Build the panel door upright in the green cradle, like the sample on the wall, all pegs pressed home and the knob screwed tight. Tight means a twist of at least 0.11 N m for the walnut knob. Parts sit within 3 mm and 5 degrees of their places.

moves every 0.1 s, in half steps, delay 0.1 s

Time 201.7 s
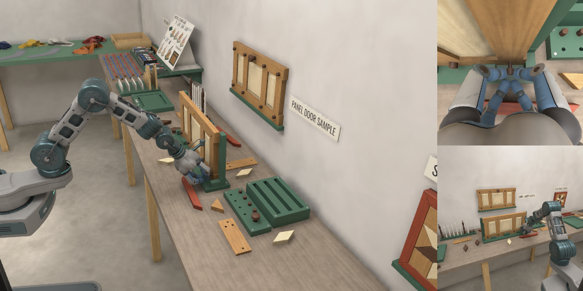C529 R481711563553582521471540413014t500480657i520500657m500513654r488500653e392612537

hold
hold
R506500502
R512500504
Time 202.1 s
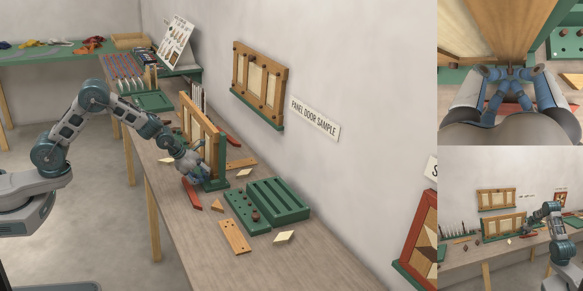C529 R481711563553582521472541413014t500480657i520500657m500513654r488500653e392612537

R514500506
R516498506t500506497i489500494m500497498r503500498
Rt500507497i487500493m500495497r505500497
Rt500509496i485500492m500493496r507500496
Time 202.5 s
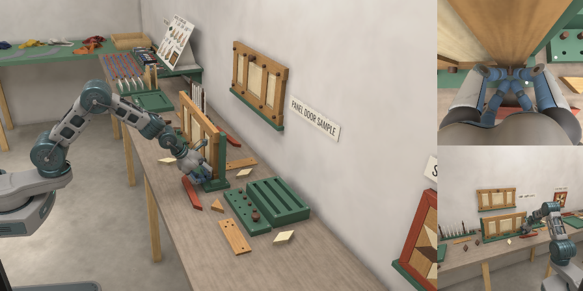C529 R483711564553582521471540413013t500481656i519500656m500512653r489500653e394613537

R506498502t500510495i484500491m500491495r508500495
Rt500511494i482500490m500490494r510500494
Rt500509496i485500493m500492496r508500496
R500500500t500503499i495500498m500498499r502500499
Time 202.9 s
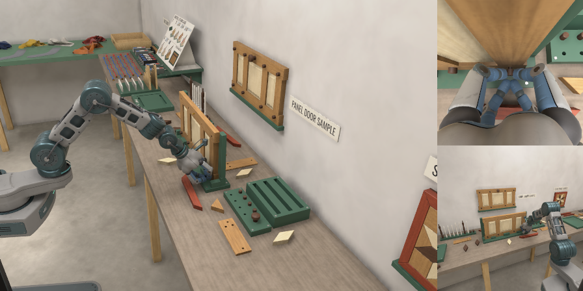C529 R483711564553582521471540413010t500481656i519500656m500510652r491500652e394613537

R492500498t500499500i501500500m500502500r498500500
R488500496t500497500i503500500m500504500r496500500
R486500494t500496500i503500500m500504500r496500500
R484500492
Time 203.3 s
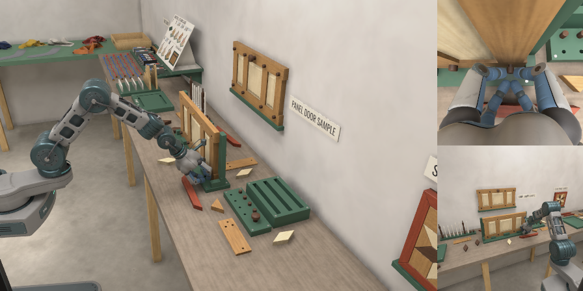C529 R482711564553582521472541413016t500478656i522500656m500513653r488500652e393612537

R486500494m500504501r496500501
Rt500498500i502500500m500507503r492500503
Rt500498501i502500501m500508504r491500504
R498500500i502500501m500508504r492500504
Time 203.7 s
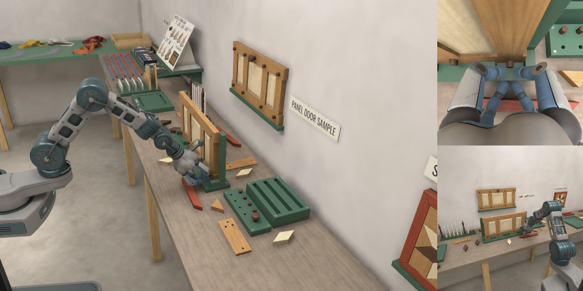C529 R479711563553582521472541413025t500475657i524500656m500519654r482500654e392611537

Ri502500501r494500503
Rt500505500i496500500m500498501r502500501
R502498500r503500501
R506496500t500505500m500495500r504500500
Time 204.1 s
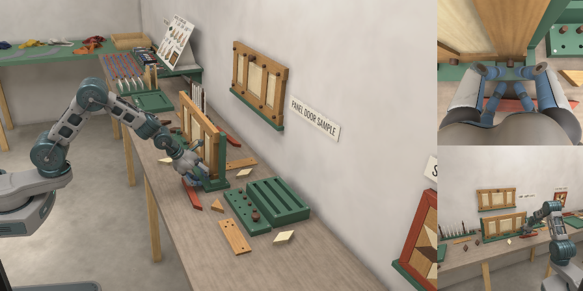C529 R479711563553582521472541413028t500476658i524500657m500523657r477500657e391611537

R506496500t500505500i496500500m500495500r504500500
R504496500500498500500t500505500i496500500m500495500r505500500
R504496500t500505500i496500500m500495500r505500500
R506496502t500505500i496500500m500495500r505500500
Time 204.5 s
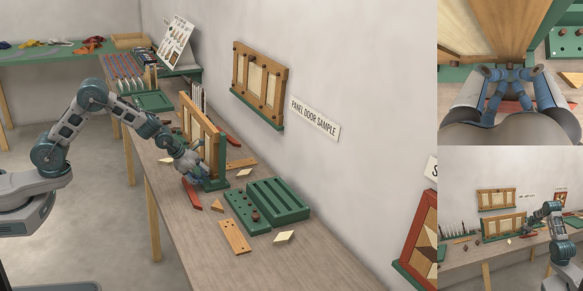C529 R480710563553582521472540413016t500482658i519500657m500517657r482500657e392611537

R508498504t500505500i496500500m500495500r505500500
R510498504t500505500i496500500m500495500r505500500
R514498504t500505500i496500500m500495500r505500500
R518498506t500505500i496500500m500495500r505500500
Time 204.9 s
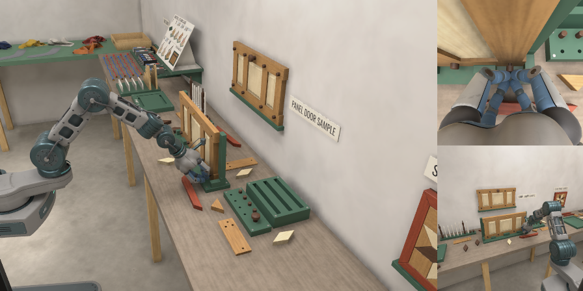C529 R482710563552582521472540413005t500488658i515500657m500512658r487500658e392611537

R520498508t500505500i496500501m500494500r506500500
R524498510i496500500r507500499
R528498512i494500500
R528500512i494500499
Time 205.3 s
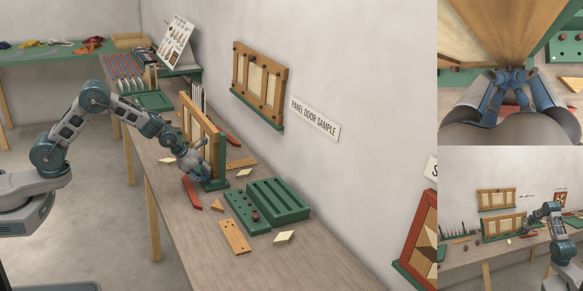C529 R483710564552583521472540413001t500491659i512500658m500510660r488500660e394613537

R532498514i494500500
R538498514t500509495i490500494m500486492r515500492
R538498516t500522486i471500480m500467477r534500477
Rt500533476i457500463m500454459r547500459
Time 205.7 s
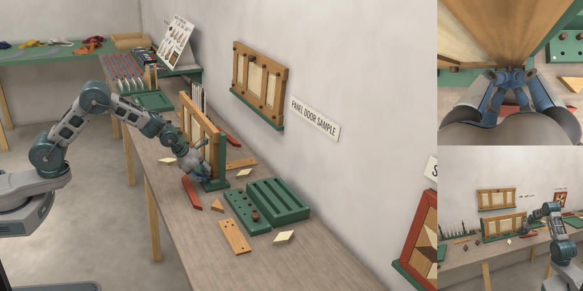C529 R483710564551584521471539413000t500491659i511500658m500510659r489500660e394613537

R536498516t500536471i455500457m500451452r550500451
Rt500535472m500452453r550500452
R534498512i455500458m500453454r549500453
R520498506t500523482i467500473m500465470r536500469
R500498500t500500495i493500492m500494491r508500490
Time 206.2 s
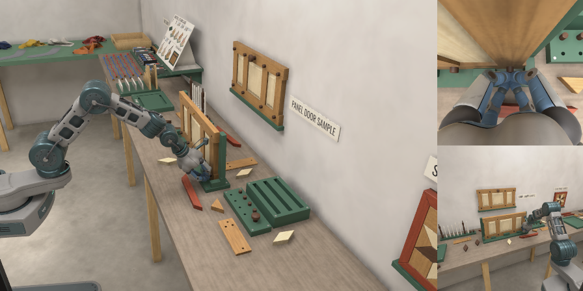C529 R483710564551583521471540413000t500492658i510500657m500508658r491500659e394614537

R476494490t500482500i515500500m500517499r485500498
R452488475498496496500t500481501i517500501m500519500r483500499
R453484447490484494500
R475484424482470488500r491500501
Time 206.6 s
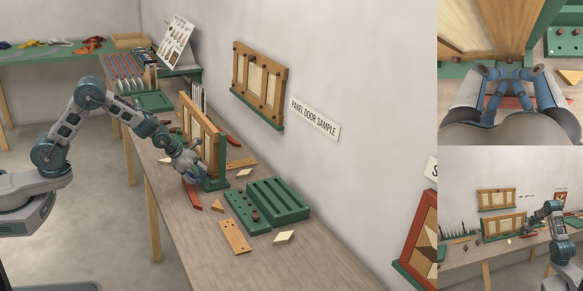C529 R477709560554582521475540412027t500476657i522500656m500522657r479500657e390609536

R503486398474458482500
R523484384466450478500
R533482380462450474500
R537482382462454472500
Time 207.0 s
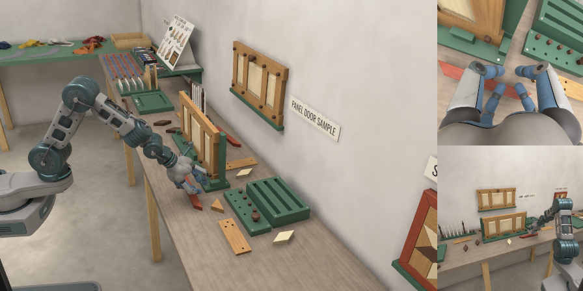C529 R479705538559578522510520403036t500472658i527500657m500527658r473500657e388605523

R537482384460456472500
R535480384458460472500
R531480394462466474500
R527482408466472478500
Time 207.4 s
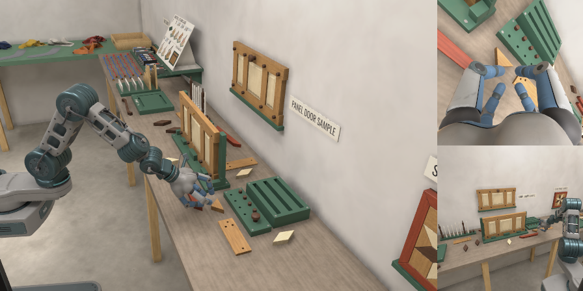C529 R486701513568571520540486409036t500472658i527500657m500527658r473500657e390606507

R519488430474480482500
R513490454482488486500
R506496476490494494500
R502498494496498498500
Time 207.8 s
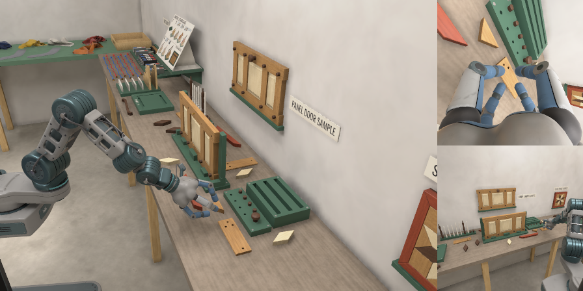C529 R490698500574565517549466420036t500472658i527500657m500527658r473500657e391607497

hold
R500500502
hold
hold
R500500500
